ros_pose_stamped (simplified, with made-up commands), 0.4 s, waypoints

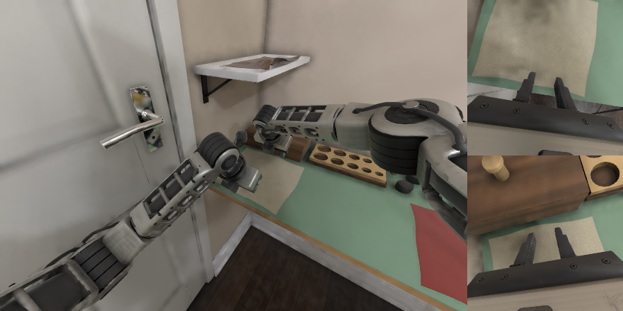R 679 -158 46, 47 -33 -82, -58 -82 0, 37. L 508 -37 45, 45 -31 -84, -57 -82 0, 37. Base. Head 0 34. Camera 128 0 407, 83 0 -56, 0 -100 0
right_pose: {position: {x: 0.6789, y: -0.1581, z: 0.0458}, orientation: {x: 0.909, y: -0.289, z: 0.286, w: 0.090}}
right_gripper: {position: 0.0368}
left_pose: {position: {x: 0.5076, y: -0.0371, z: 0.0454}, orientation: {x: 0.914, y: -0.289, z: 0.272, w: 0.085}}
left_gripper: {position: 0.0366}
base: {forward: 0.0000, left: 0.0000, turn_left: 0.000}
head: {pan: 0.001, tilt: 0.599}

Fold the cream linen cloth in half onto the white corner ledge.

right_pose: {position: {x: 0.6849, y: -0.1481, z: 0.0418}, orientation: {x: 0.909, y: -0.288, z: 0.288, w: 0.089}}
left_pose: {position: {x: 0.5136, y: -0.0251, z: 0.0414}, orientation: {x: 0.914, y: -0.289, z: 0.271, w: 0.084}}
base: {forward: 0.0000, left: -0.0001, turn_left: 0.000}
head: {pan: 0.003, tilt: 0.598}
